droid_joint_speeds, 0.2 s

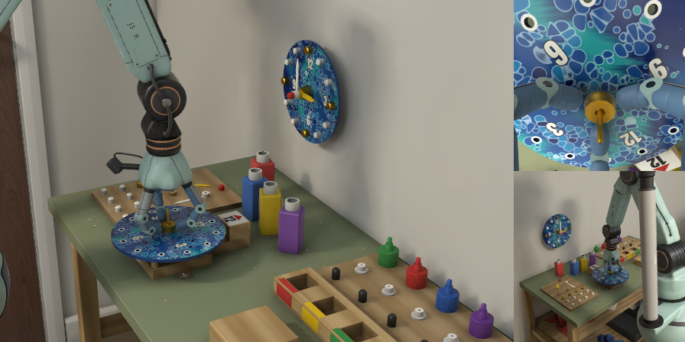R joints 9 23 129 3 20 -35, 352 -56 65, 0 0 -100, 92 40 0, 33, tips 0 -25 133, 21 12 133, -21 13 132. Torso joints 278. Base. Camera -145 -1325 779, 43 81 -41, 88 -47 1

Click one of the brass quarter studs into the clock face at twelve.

[0.00, -0.19, 0.00, -0.03, 0.19, 0.03, 0.79, 0.000, -0.014, 0.000, 0.011, 0.006, 0.000, -0.015, 0.005, 0.000, 0.000, 0.000, 0.000, 0.00]
